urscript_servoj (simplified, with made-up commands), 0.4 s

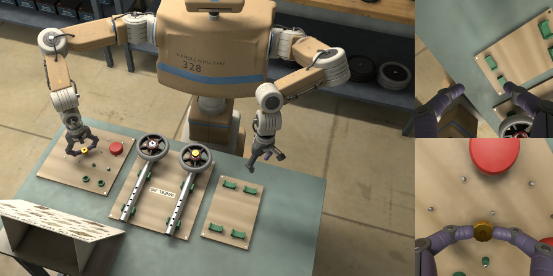R joints 104 62 -125 99 -65 2 -4, 351 -452 13, 0 0 -100, -64 77 0, 21, tips 0 -20 129, 0 17 130. L joints 124 24 -119 102 -70 26 -53, 400 217 171, 0 0 -100, 79 -62 0, 57, tips 0 37 146, 0 -36 147. Torso joints 502. Base. Camera 1173 145 1344, -59 -8 -81, -15 99 1
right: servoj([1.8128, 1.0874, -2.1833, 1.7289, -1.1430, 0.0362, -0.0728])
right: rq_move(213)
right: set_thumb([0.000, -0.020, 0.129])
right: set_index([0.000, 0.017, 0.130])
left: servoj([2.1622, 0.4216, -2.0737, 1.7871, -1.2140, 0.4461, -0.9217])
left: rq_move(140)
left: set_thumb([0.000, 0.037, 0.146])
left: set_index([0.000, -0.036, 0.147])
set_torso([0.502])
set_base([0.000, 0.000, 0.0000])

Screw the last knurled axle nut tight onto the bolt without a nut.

right: servoj([1.9314, 1.0529, -2.1259, 1.9171, -1.2696, 0.0688, -0.1547])
right: rq_move(243)
right: set_thumb([0.000, -0.002, 0.119])
right: set_index([0.000, -0.009, 0.113])
left: servoj([2.1619, 0.4219, -2.0741, 1.7864, -1.2138, 0.4461, -0.9226])
left: rq_move(139)
left: set_index([0.000, -0.037, 0.147])
set_base([0.000, 0.000, 0.0002])
